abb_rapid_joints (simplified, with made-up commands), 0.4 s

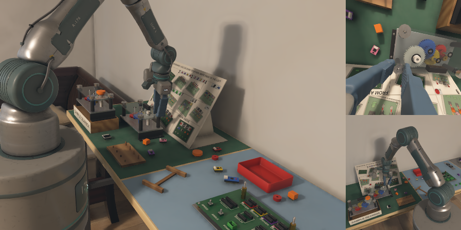R joints -46 38 103 13 35 18, 401 428 902, -5 13 -99, -29 95 14, 22. Torso joints 199. Base. Camera 326 -850 1363, 10 93 -35, 99 -9 5
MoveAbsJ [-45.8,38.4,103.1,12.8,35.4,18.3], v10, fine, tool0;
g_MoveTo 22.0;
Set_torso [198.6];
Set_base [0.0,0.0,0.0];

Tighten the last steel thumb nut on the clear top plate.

MoveAbsJ [-45.9,38.5,102.9,12.7,35.7,18.4], v10, fine, tool0;
g_MoveTo 37.0;
